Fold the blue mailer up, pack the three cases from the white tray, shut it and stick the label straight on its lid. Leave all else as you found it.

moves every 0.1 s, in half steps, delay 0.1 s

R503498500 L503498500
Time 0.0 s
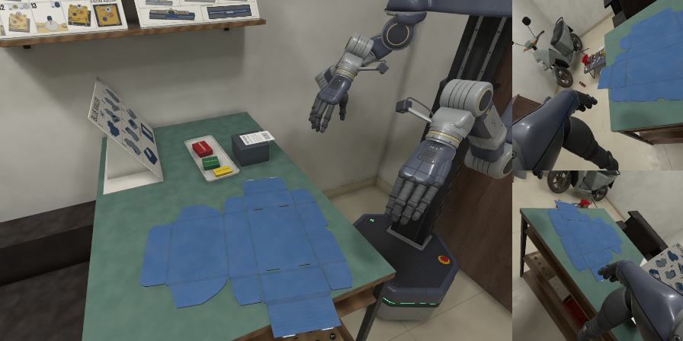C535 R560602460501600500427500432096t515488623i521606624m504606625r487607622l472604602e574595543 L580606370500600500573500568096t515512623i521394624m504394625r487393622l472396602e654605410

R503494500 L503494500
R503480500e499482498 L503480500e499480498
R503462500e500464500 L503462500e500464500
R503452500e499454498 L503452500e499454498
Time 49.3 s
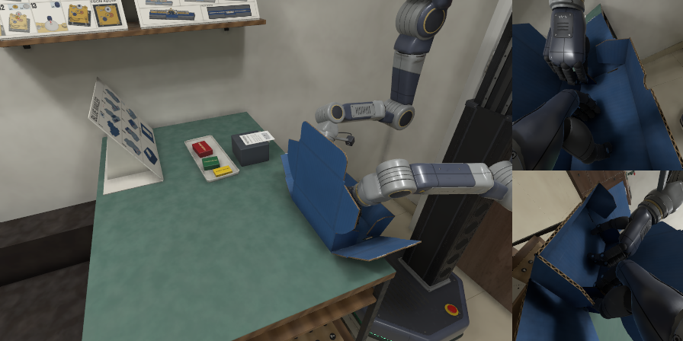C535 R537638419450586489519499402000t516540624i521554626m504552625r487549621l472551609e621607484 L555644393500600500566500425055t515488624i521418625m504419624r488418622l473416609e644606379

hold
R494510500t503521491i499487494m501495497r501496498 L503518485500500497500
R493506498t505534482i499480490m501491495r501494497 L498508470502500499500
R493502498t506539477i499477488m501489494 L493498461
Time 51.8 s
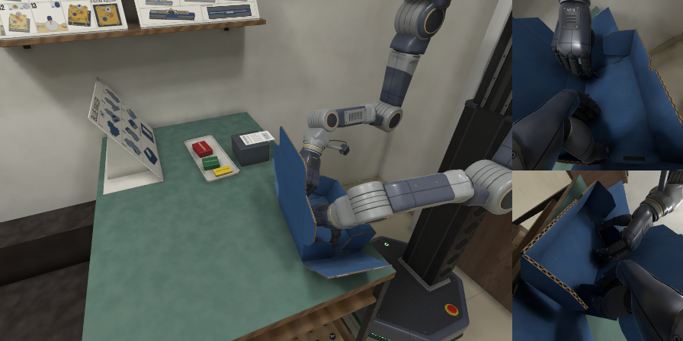C535 R525637410450586498504499400000t517543623i520556626m503550624r488546621l473550609e608606480 L538642375500600500554500416054t515488624i521419625m504419625r488418622l472416609e623597369

R501506502 L540398500501492502500
L545402488501490502500
L548420461503486500500
Rt499535479l498500500 L551436433503482500500
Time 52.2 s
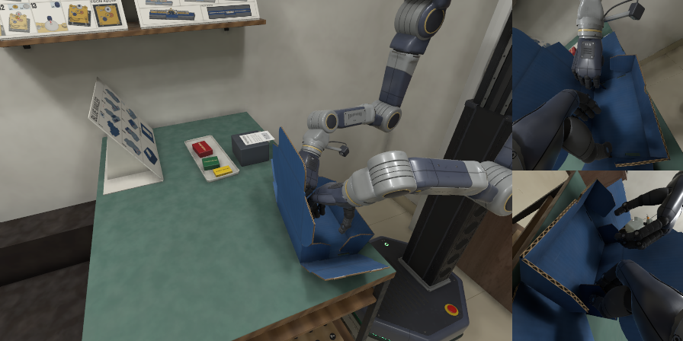C535 R524637410449586498503500400000t517543623i520556626m503550624r488546621l473550609e608606479 L544623374499600500558501418054t515488624i521419625m504419625r488418622l472416609e626598369

L551456412504480502500
L549472400507480505500
L544488394507480505500
L540500390507480505500
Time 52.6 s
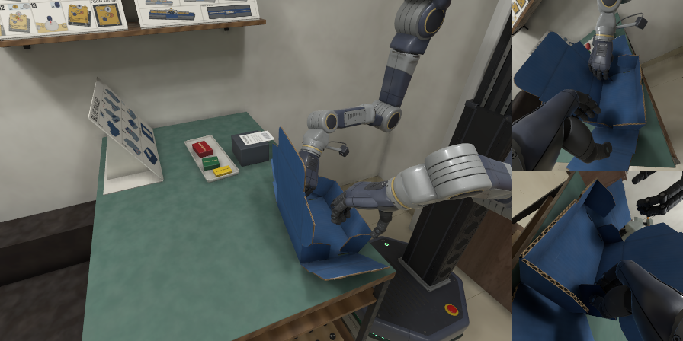C535 R524637409449586498503500400000t517543623i520556626m503550624r488546621l473550609e608606479 L555613356496600503569505428054t515488624i521419625m504419625r488418622l472416609e630599365

L537506387507480505500
L537506389507480508500
Rt498535479i499471484m502489493l497501500 L529504420504486505500
L514500461501492502500
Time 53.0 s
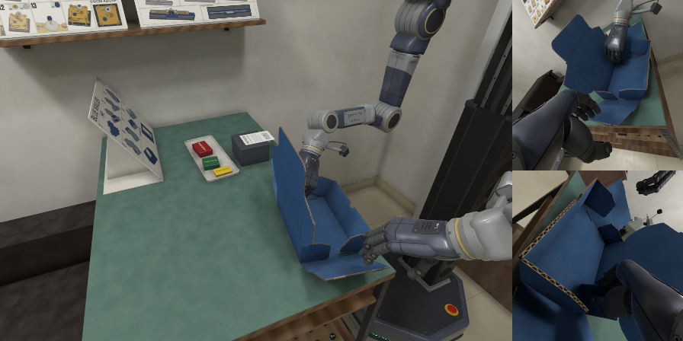C535 R524637409449586498503500400000t517543623i520556626m503550624r488546621l473550609e608606479 L563613332490599508579513440054t515488624i521419625m504419625r488418622l472416609e632598359

Rm501490494r500499500 L504498489
Rm497493497l496501501
L500500503
Rm500490494r500499500
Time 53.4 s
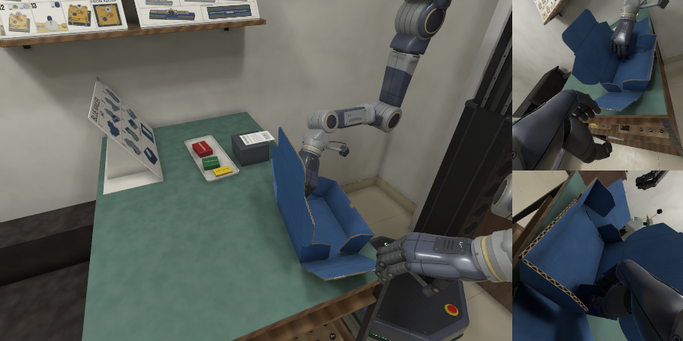C535 R524637409449586498503500400000t517543623i520555626m505551624r488546621l473550609e608606479 L565613326489599509581514442054t515488624i521419625m504419625r488418622l472416609e633597357

Rt498535479m501489493r500500499l498500500
hold
Rm503488493r500501500
Rt497535479m503488493r500498499 L504498505
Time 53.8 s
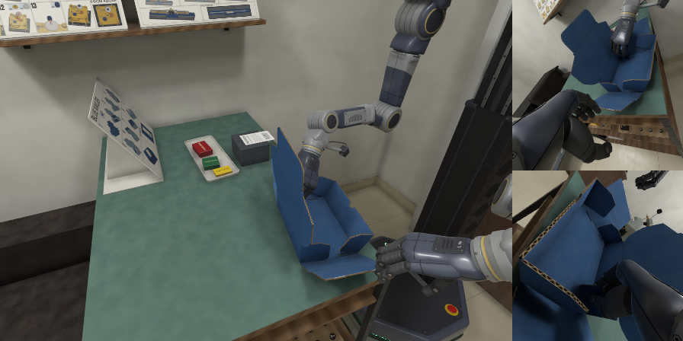C535 R524637409449586498503500400000t516543623i520555626m502550624r488547621l472550609e608606479 L565613326489599508581514442054t515488624i521419625m504419625r488418622l472416609e633597357

hold
Rm502489494r501496498
Rm499492496
hold
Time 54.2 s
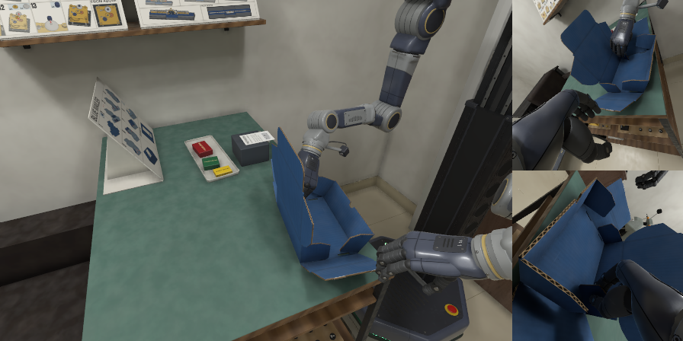C535 R524637409449586498503500400000t517542623i521555626m507551624r488546621l472550609e608606479 L565613327489599508581514442054t515488624i521419625m504419625r488418622l472416609e633598358

L500512494502500506500t500506500i500494500m500494500r500494500l500494500
L505552472511502516500t500514500i500486500m500486500r500486500l501491498
Rm500490495 L507584459519504526500t500518501i500485501m500482501r500482500l501488496
L505584475521504527500i500489500l500490496
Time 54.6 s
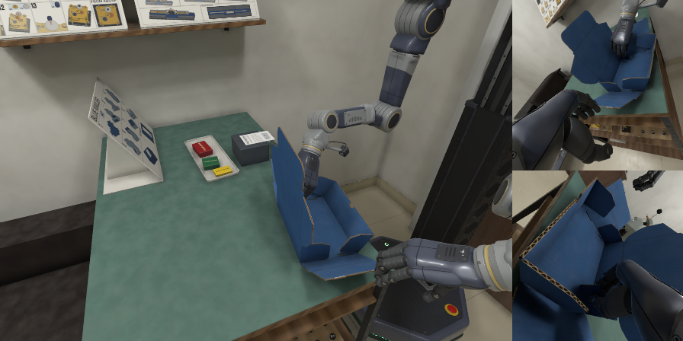C535 R524637410449586498503499400000t517542623i520555626m505551625r488546621l472550609e608606479 L565618324484598512579520442065t515493624i521413625m504413625r488412622l472410609e634598358

L497570500516504525500i500493500m500493500l499493497
L491556523513506521500l499493497
L488536539514502517500
L489504554524490519500
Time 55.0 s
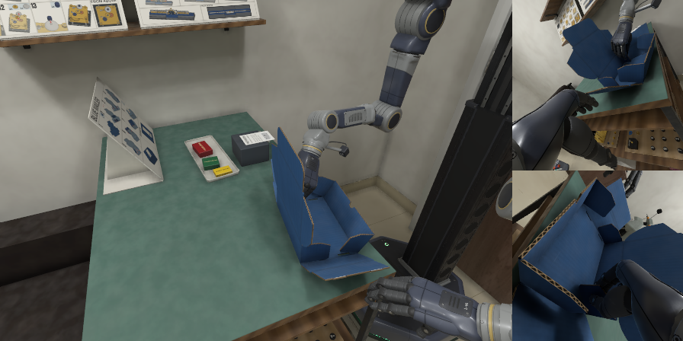C535 R524637409449586498503500400000t517542623i520555626m506551625r488546621l472550609e608606479 L564634323467590526571543444092t515506625i521400625m504400625r488399622l473403606e635598357

Rt496534480m499491495l499500500 L492480565530478516500
L499470569525466505500
L503470574519456492500
L505474580517452486500
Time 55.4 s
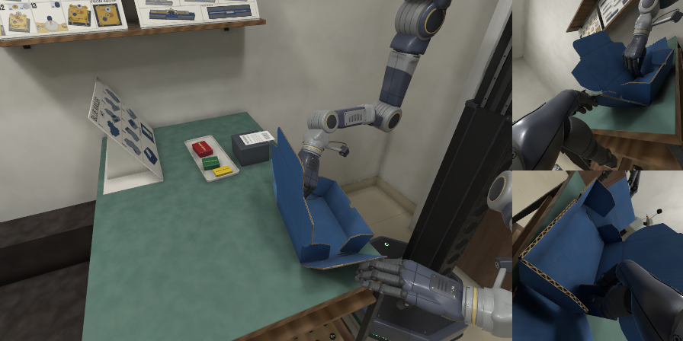C535 R524637409449586498503500400000t516542623i520555626m505551625r488546621l472550609e608606479 L562632337453581536573558465092t515506625i521400625m504400625r488399622l473399604e642604371

R501508502m500490494 L505482580515452484500
R501512502 L504490573512454487500
R501518502 L502496564511458491500
R503524503 L501500560509464492500
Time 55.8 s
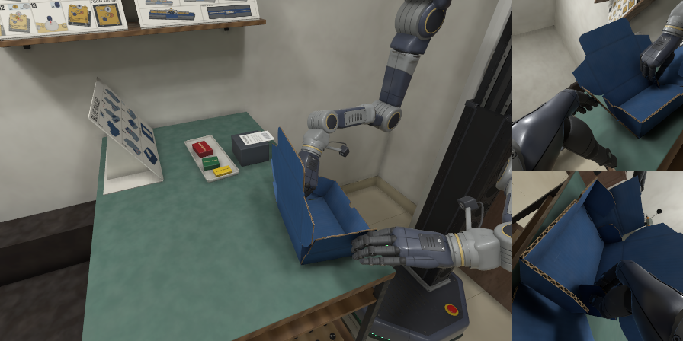C535 R524637409449586498503499400000t516542623i520555626m504551624r488546620l472549609e608606479 L563628353451583527586551500092t515506625i521400625m504400625r488399622l473399604e663606390

R503530503 L499502554506466492500
R501530502 L491500548500464494500
R503530503t505538477i499476488l499501501 L480494541496470498500
L466494524494486502500
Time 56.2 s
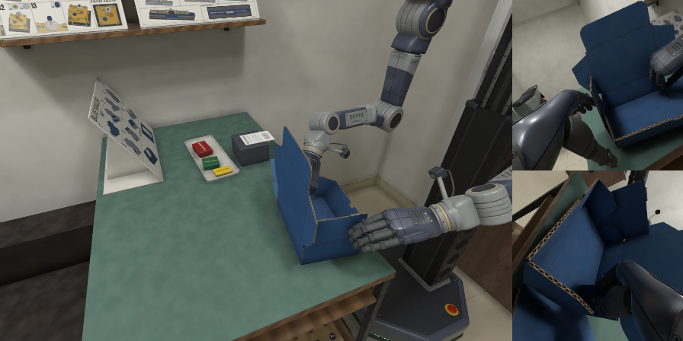C535 R525638409448585498502498400000t516542623i520555626m504550624r488546620l473549609e609606480 L563628364449585517585545527093t515506625i520399625m504400625r488399622l473399604e678603397

L452500509493500501500i502500500
R501530502 L448504500493504501500i503500500
L455502499493504501500
L473504502
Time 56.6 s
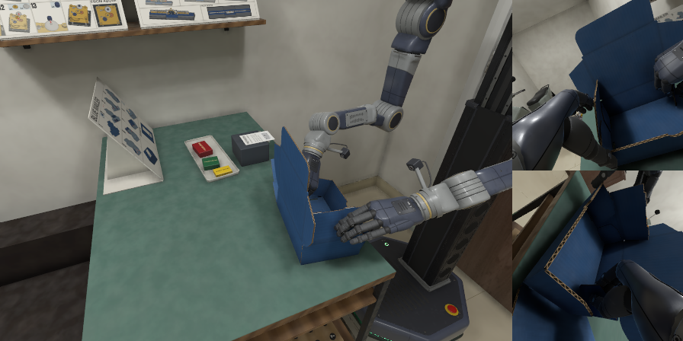C535 R524638409448585497502498400000t517543623i520556626m504550624r488546620l474549609e609606480 L555627367447584510582548530093t515508624i519400625m504400625r488399622l473399604e675604395

Li503500500
Lt501497500
Li503500500
L488504508495506494500t502498500i504498500m500498500r500498500l500499499
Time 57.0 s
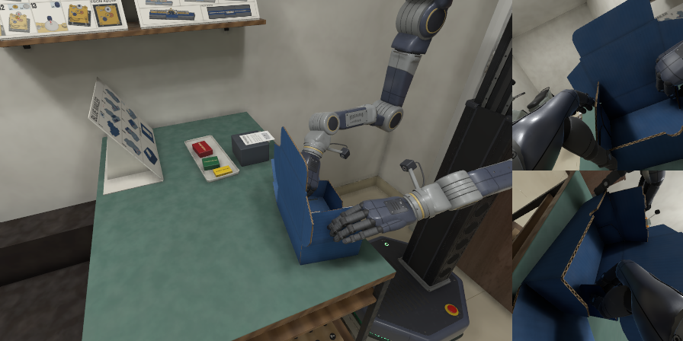C535 R524638409448585497502498400000t517543623i520556626m504550624r488546620l474549609e609606480 L552626367446584509582549529094t514509624i520400625m504400625r488399622l473399604e673605394

L477504522484512482500t502498501i504497500
L469506534477518470500
L471514530476522463500
R503526503 L477522522479522457500
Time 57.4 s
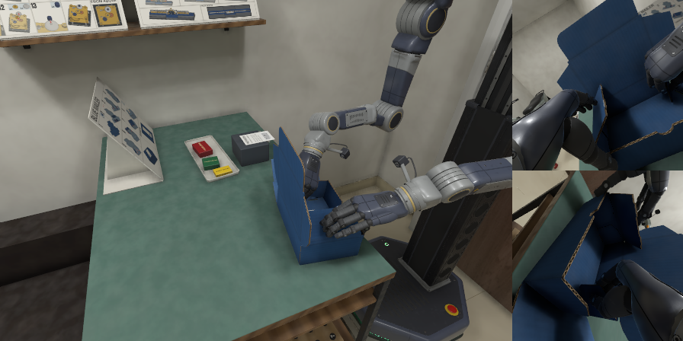C535 R524638409448585498502499400000t517543623i520556626m504550624r488546620l474549609e609606480 L549627370457590504589542518096t514512623i521396625m504398625r488397622l473401605e668606390

R503518503 L485524510482522455500t502494502i502502501
R503510503 L493520501488522452500i501502501
R503504503 L500504500497516447500i498501501
R503498500 L506488498502512443500t500496501i497501500m501502501
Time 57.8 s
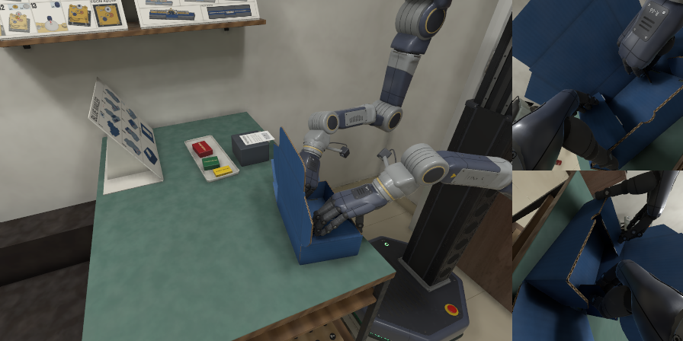C535 R524638410449586498503499400000t517543623i520556626m504551624r488546620l473549609e608606480 L547630373486599496599514499096t516509624i524397625m503396625r488397622l473402605e653607381

R503498500 L509486495503516448500m501503501
L511492491503524461500r500505501
L511500488500534476500t499502499m500501500r500506502
L508504482501542489500t499503499r500507502
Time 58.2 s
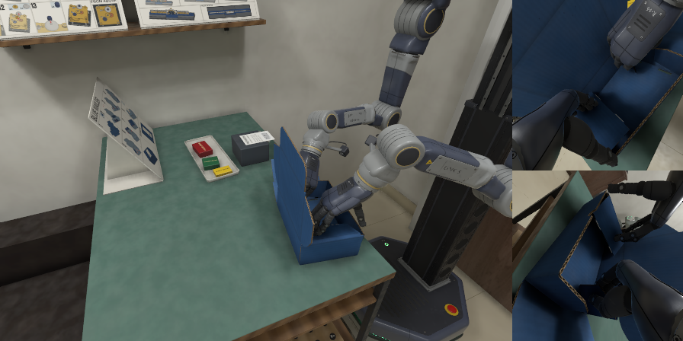C535 R524638410450586498503500400000t518543623i521556626m504551624r488546620l474549609e608606480 L548627373518598496597482486092t516505625i521398625m504398626r488393620l473402605e635603372

L509506479502546493500t499503499r500507502
L507506481500546494500m500499500r500506501
L504506480499546496500r500505501
L506506482500540494500
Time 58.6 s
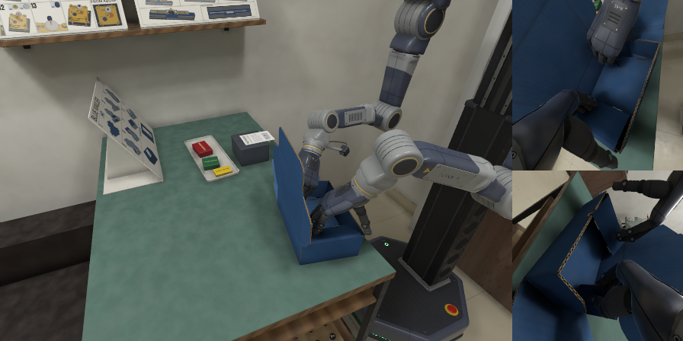C535 R525637410450586498503500400000t518543623i521556626m504551624r488546621l473550609e608606480 L549627369519598489587478456095t515508624i521398625m504398625r487398622l473402605e631600368

L505504488500524494500
L505502493r500502501
hold
hold
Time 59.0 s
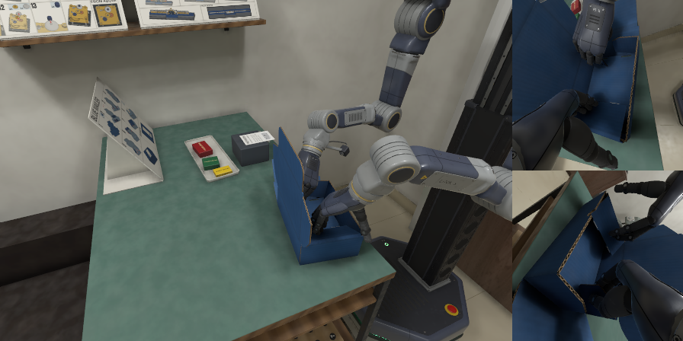C535 R525637410450586498503500400000t518543623i521556626m504551624r488546621l473550609e608606480 L549627367518597485577477440095t515508624i521398625m504398626r487399622l473402605e629599365

L496506493504522502500t500494500i500506500m500504499r500505500l499506503
L488512489510546505500r500504500
L485514486512554505500t500494500i500505500m500505500r500503499
L484512487512556505500t500495500i500505500m500506500r500504500l500505502
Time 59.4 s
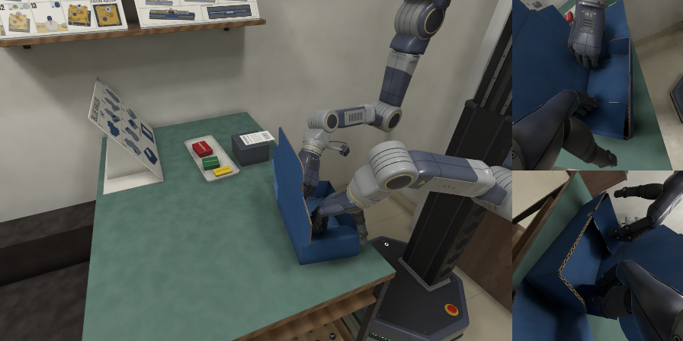C535 R525637410450586498503500400000t518543623i521556626m504551624r488546621l473550609e608606480 L548628367513598486566481427087t515504624i521403626m504401625r487403622l473406607e627597363

Rt503537477r501496498 L482510489514556507500t499494500i500505500m500506500r500504500l500505501
L484510490514552507500t500494500i500505500m500506500r500505500l500505501
L487510490510542505500t500494500i500505500m500506501r500504500l500504500
L492508494507532505500t500495500i500505500m500506501r500504500l500505500
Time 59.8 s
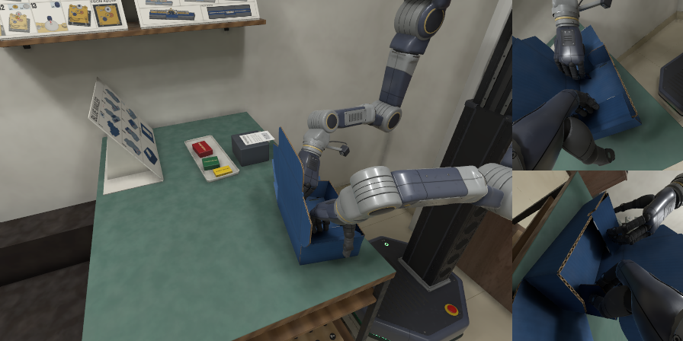C535 R525637410450586498503500400000t518543623i521556626m504551624r488546621l473549609e608606480 L543631364504600492531492405074t515497624i521409625m504407625r488407622l473412609e619591358

L496508495505518503500t500495500i500505500r500505500l500505500
L500508497t500495500i500505500m500505500r500505500l500505500
L503506497500502500500t500495500i500499500m500499500r500505500l500504500
L503506497500502500500t500495500r500505500l500505500
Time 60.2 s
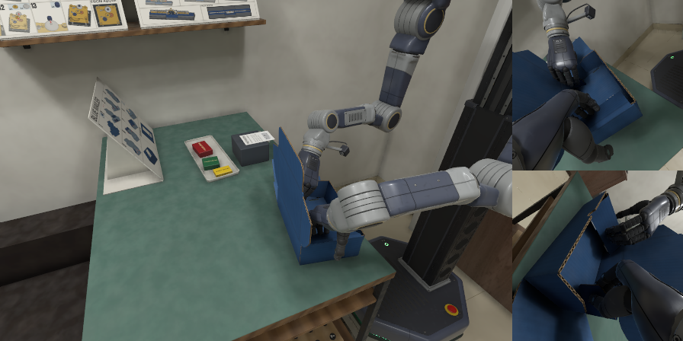C535 R525637410450586498503500400000t518543623i521556626m504551624r488546621l473550609e608606480 L541633364501600497516496401064t515491624i521413625m504411625r488413622l473418609e615587357

L502508496500502500500t500496500r500505500l500505500
L502508499501502502500t500496500r500505500l500505500
L502506499501502502500t500496500r500500499l500505500
L502506499502502499500t500496500r500499500l500505500
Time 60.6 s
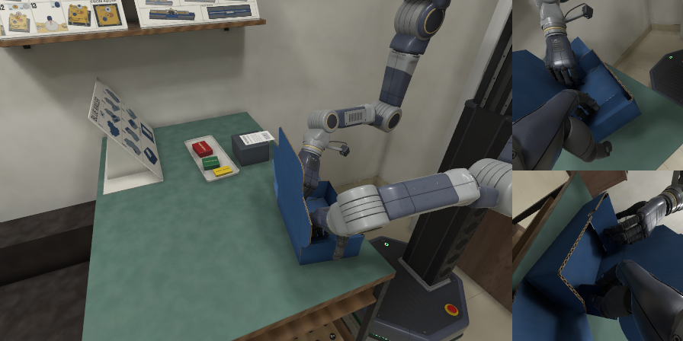C535 R525637410450586498503500400000t518543623i521556626m504551624r488546621l473550609e608606480 L542634363500600497514497401061t515486624i521411625m504410625r488417622l473424609e615587356

L502506499502502499500t500497500l500505500
L502508499501502502500t500497500i500501500l500505500
L502508499501502502500t500497500l500505500
L503508497502504499500t500497500l499500500
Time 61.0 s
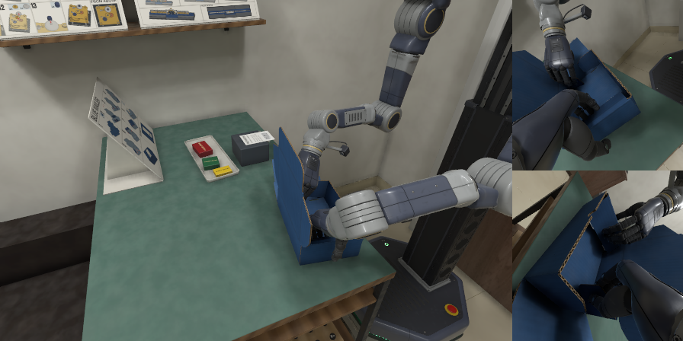C535 R525637410450586498503500400000t518543623i521556626m504551624r488546621l473550609e608606480 L541636363500600499513499401057t515482624i521411625m504410625r488416622l473430609e614587356

L503508497t500497500l500499500
Rt502536478m501489494 L503508497500502500500t500497500
hold
L503506500t500498500
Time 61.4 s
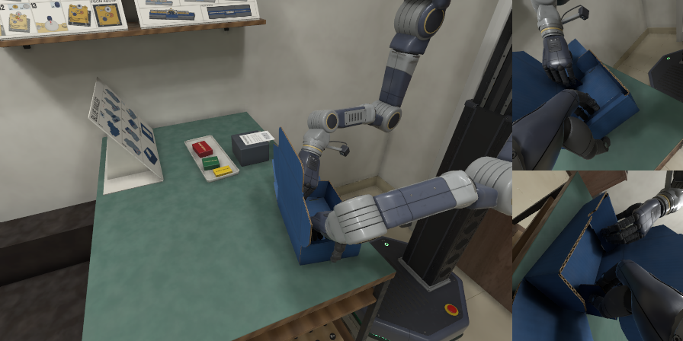C535 R525637410450586498503500400000t518543623i521556626m504551624r488546621l472550609e608606480 L541637362500600500510500401054t515479624i521411625m504410625r488416622l473430609e613586356

L503506500t500495499i500505500m500502500r500501500l500485500
L503506497499502498500
L503506497t500496499i500505500m500503500l500489499
L502504499t500497500i500505501m500503500r500501500
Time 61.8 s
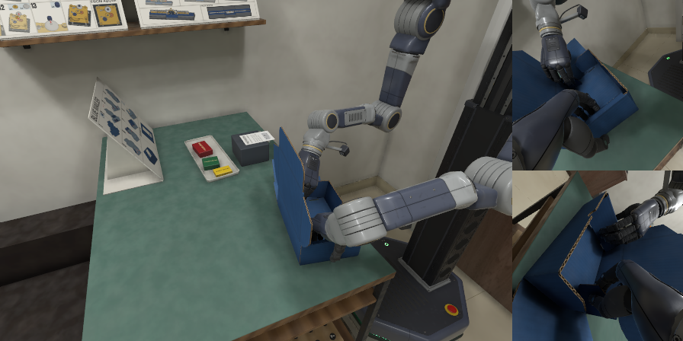C535 R525637410449586498503500400000t519543623i521555626m508551625r488546621l473550609e608606480 L541638362500600500510500400048t516475624i521412625m504411625r488416622l473418610e613586356

L502504499500502500500t500498500
Lt500498500i500505500m500502500r500501500l500501500
Rt501537477m497488493l500501500 L502504499l500502500
L503504497t500499500m500501500r500501500
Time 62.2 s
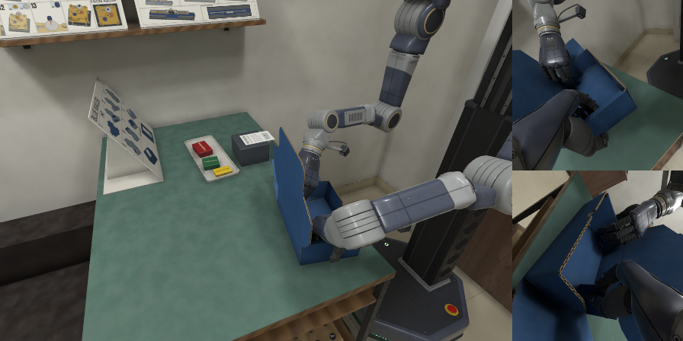C535 R525637410449586498503500400000t519543623i521555626m508551625r488546621l473549609e608606480 L541639362500600500508500400043t516472623i521415626m504414625r488417622l473416609e612585356

L503504497498502501500t500498500i500504500m500502500
Lr500501500l500502500
L502502499i500504500
L502502499t500498500i500504500m500502500r500501500
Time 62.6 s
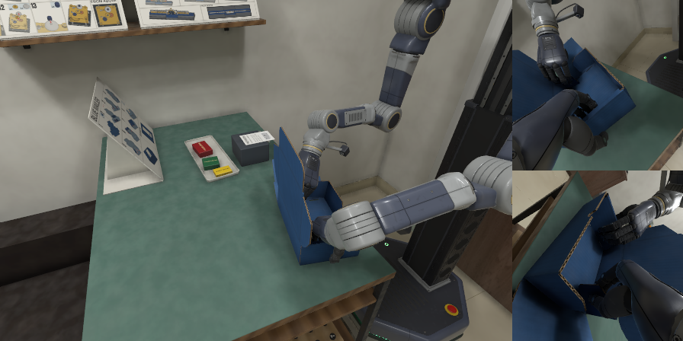C535 R525637410450586498503500400000t518543623i521556626m507551625r488546621l473550609e608606480 L542639361500600500508500400039t516470623i521417625m504416625r488418622l473418609e612585356

L503502497i500504500l499502500
L502502496i500504500r500501500
L502500496t500498499i500505500m500502499
L502498496t500497499i500505500r500501500l500501500
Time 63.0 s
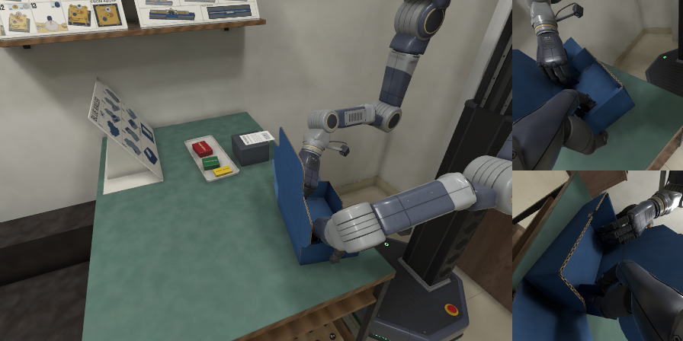C535 R525637410450586498503500400000t518543623i521556626m507551625r488546621l473550609e608606480 L542640361500600500508500400036t516468623i521418625m504417626r488419622l472420609e612585355

Rm498487492r501495497l499500500 L502500496t500496499i500506500m500502500r500501500
L502500496t500496499i500506500r500502500
L502500496t500496499i500507499m500502500
Rm500488493 L503500495t500495499i500508500m500502500r500502500l500501500
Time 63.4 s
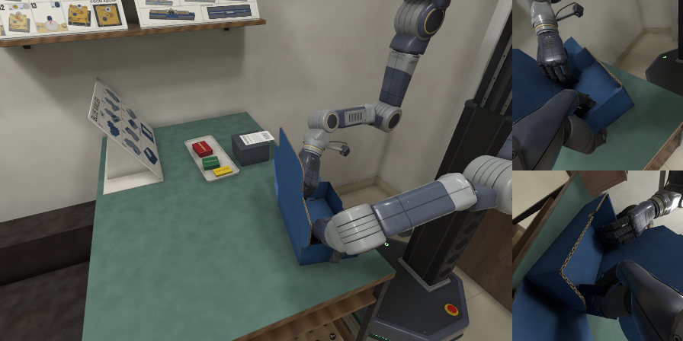C535 R525637409450586498503500400000t518543623i521556626m505551624r489546620l473550609e608606480 L541640360500600500508500400031t516465622i521419625m504419625r488420622l472421609e612584355

L503500495t500495498i500509499m500503499r500502500l500502500
L503500495t500495498i500509499m500503499r500502500l500503500
Rt502536478m503491495 L503500495t500495499i500510499r500502500
L503500492t500496499i500510499m500503500r500503500
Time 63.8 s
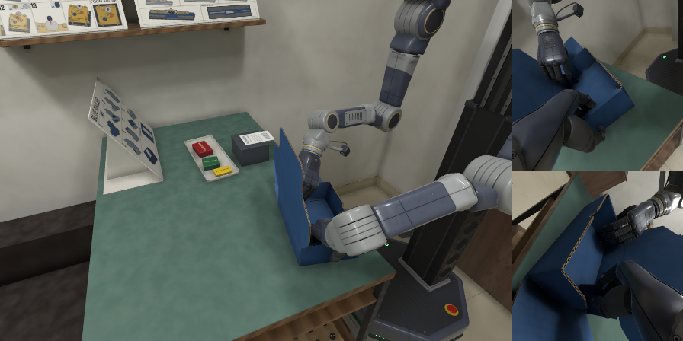C535 R525637409450587498503500400000t518543623i521556626m502550624r489546621l473550609e608606480 L542640360499600500508500400024t516459620i520421625m504421625r488422622l472423609e612584355

Lt500496499i500510499m500503500
Rt501536478m502489494 L503500492t501495498i500512498m500504499r500503499
Lt501494497i500513498m500505499r500503499l500501500
Lt501493497
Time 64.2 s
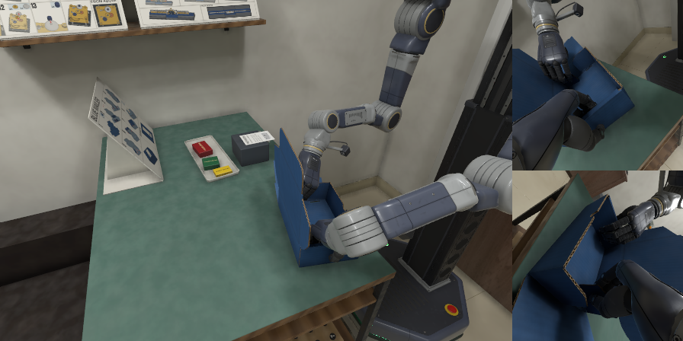C535 R525637409450586498504500400000t518543623i521556626m504551625r488547621l473550609e608606480 L541640359499600500507500400021t516457620i520421625m504422625r488424622l472424609e612584355

Rm498487492 Lt501492497i500513498
Lt501491496i500514498m500505499
Lt501490496i500515498
Lt501489495m500506499r500503500
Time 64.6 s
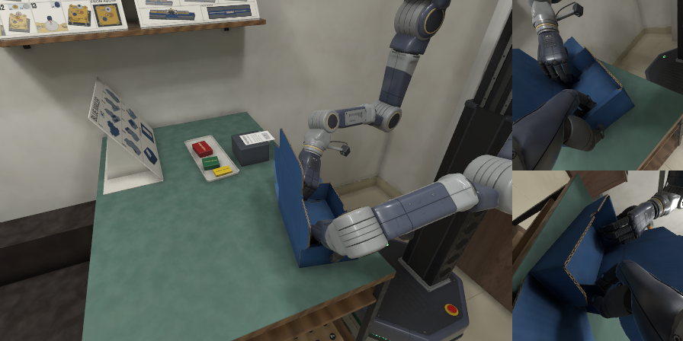C535 R525637409450586498504500400000t518543623i521555626m507552625r488547621l473550609e608606480 L542640359499600500507500400019t516456620i520422625m504422624r488424621l473425609e612584355

Lt501488495i500516497l500501500
Lt502487494i500517497m500507499
Lt502486494r500504499
Lt502485493i500518497m500507499
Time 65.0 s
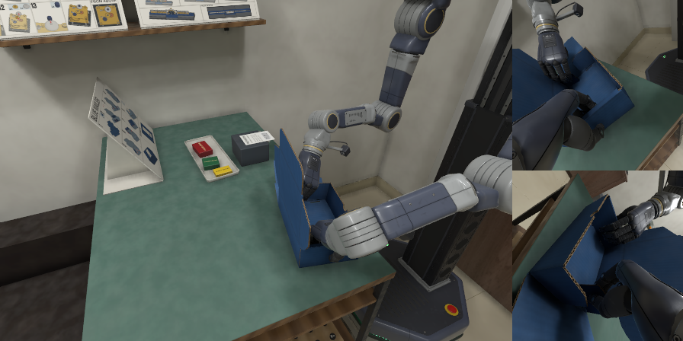C535 R525637409450586498504500400000t518543623i521555626m506552625r488547621l473550609e608606480 L542640359499600500507500400018t516456620i520423625m504423624r488425622l473426609e612584354

Lt502484493r500504499l500501500
Lt502483491i500519496m500507498l500502500
Lt502482491m500507498l500503500
Lt503481490i500519496m500507498r500503500
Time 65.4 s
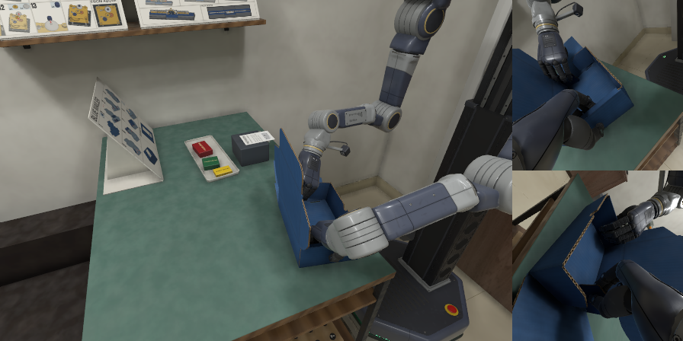C535 R525637409450586498504500400000t518543623i521555626m506552625r488547621l473550609e608606480 L542640358499600500507500400013t516454620i520426625m504426624r487427621l473427609e612584354

Lt503481490m500507499r500503500
L503498500t503480489i500519496r500503500l500502500
Lt503480489i500519495m500506499r500504500l500502500
Lt503481490i500518495m500506499r500504500l500502500
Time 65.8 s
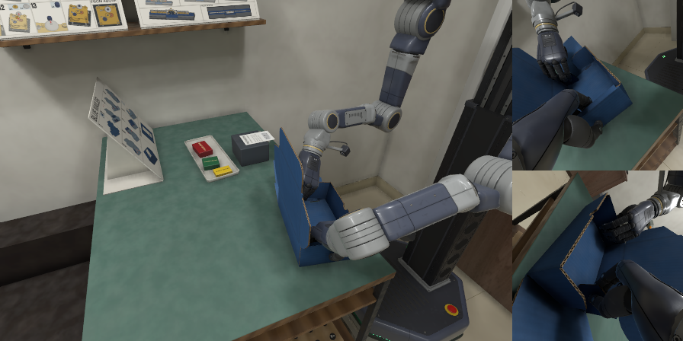C535 R525637409450586498503500400000t518543623i521556626m506551625r489547621l473550609e608606480 L542640358500600500508500400004t516449618i520430625m504430624r487431621l473429609e612584354

Lt503480488i500519494m500507498l500502500
Lt504479487i500520494m501507498r500504499
Lt504477486i500521494m501508498r501505499l500502500
Rt500535478i498477488m499486491r501494496 Lt504477485i500522493l500502500
L503498503t504476485m500508497
hold
Rm501489494r500495497
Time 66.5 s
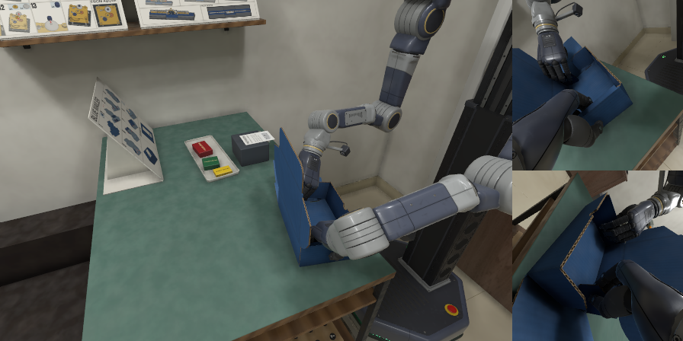C535 R525637409450586498503500400000t518543623i521556626m504551624r489547620l473550609e608606480 L542640358500600500507500400003t516449619i520431625m504431624r488433621l473433609e612584354

hold
Rt500532482i498478490m502490494
Rt499515493i499490496m501495497r501498499
R498500504t500499500i501500500m499500500r501500500
Rt500498500i501502500m499501500r501502500l500502500
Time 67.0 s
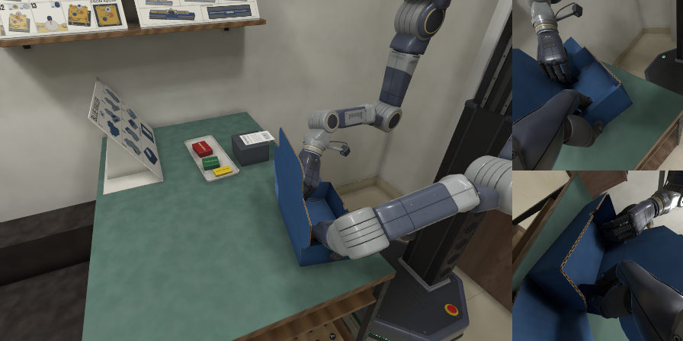C535 R525637409450587498503500400000t518543623i521557626m504552625r488547620l473550609e608606480 L542640358500600500507500400003t516449619i520431625m504432624r488433621l473433609e612584354

R498498504t500497500i500503500m499503500r500503500l500504500
R503470503t500497500i500504500m500504500r500504500l500505500
R511430501499502498500t499490501i500509500m500511500r500511500l499514500 L501498502500500500500
R529420491495514491500t498480501i500515500m500518501r500522501l500520500
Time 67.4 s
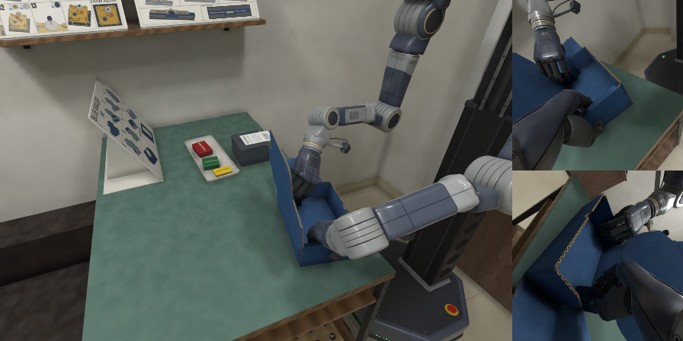C535 R525633410450587498503500400004t518539623i522560626m503555625r488551621l473555609e608606480 L542640358500600500507500400003t517449619i520431625m504432624r488433621l473433609e612584354

R548438480490530482500t498474501i499522500m501520501r500523501l499522501
R560456472486542475500t498478500i499518499m501521500r499524501l500518500 L503498500
R565466468484546469500m501514500r499516500l501512499 Li500522493m500509497r500505499l500501500
R565472462484548469500l501508499
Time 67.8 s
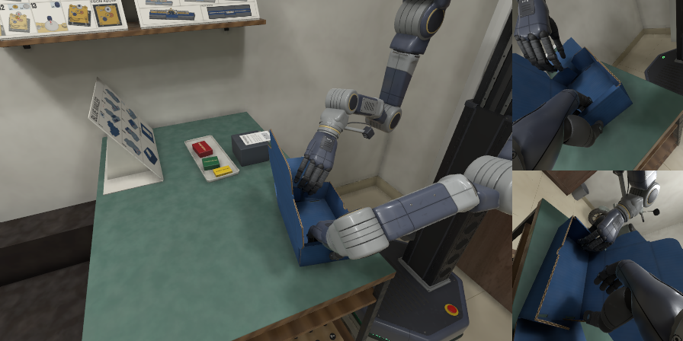C535 R537620405464593501479493403053t516513624i521582625m504579625r488579622l472580610e608606479 L542640358500600500507500400003t517449619i520431625m504432624r488433621l473433609e612584354

R564476455482550470500i500501500l500505499
R560484441482550476500l500504500
R554498425483546483500l500502500
R551508412485544489500
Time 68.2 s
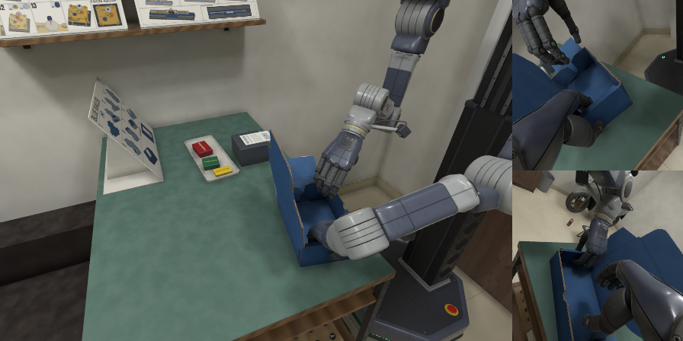C535 R551617393483599499443489418060t515509624i521584625m504584625r487585622l473587609e607606476 L542640358500600500507500400003t517450619i521431625m504432624r488433621l473434609e612584354

R550514402484544490500
R540524418486536493500
R525536447490522498500
R515528474494510500500
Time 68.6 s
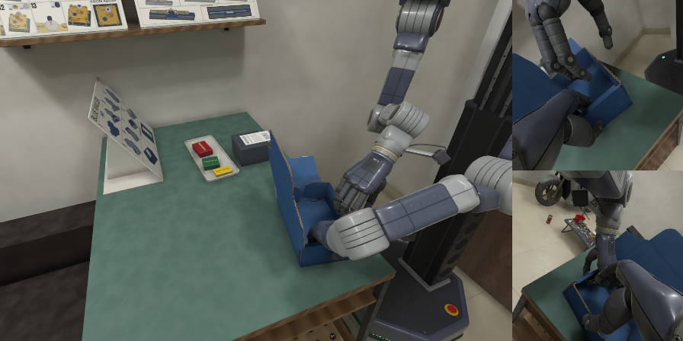C535 R560622374488599494422487439060t515509624i521584625m504584625r487585622l473587609e603604466 L542640358500600500507500400003t517450619i521431625m504432624r488433621l473434609e612584354

R506512495
hold
R500500503
Lr500505498
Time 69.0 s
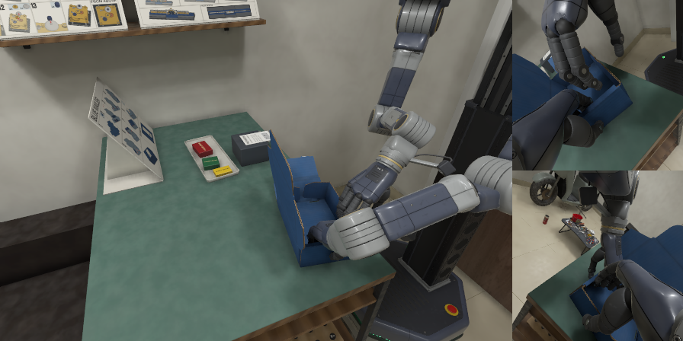C535 R561624372488599492420486441060t515509624i521584625m504584625r487585622l473587609e604603465 L542640358500600500507500400003t517450619i521431625m504432624r488434621l473434609e612584354

R502504499
R506512495500498500500
R507522496 L501500502
R507528502500498500500 L501504502
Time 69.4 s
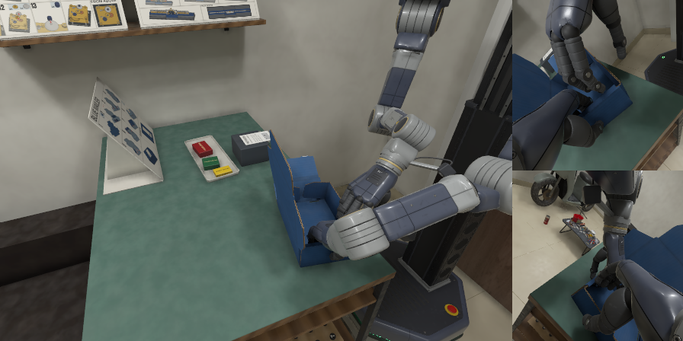C535 R562626371488599492421486441060t515509624i521584625m504584625r487585622l473587609e604603465 L542640358500600500507500400003t517450619i521431625m504432624r488434621l473434609e612584354

R507530505 L500506503
R508540509 L501510502
R508552509 L501512502
R506562510i502497501 L500516503t503476486
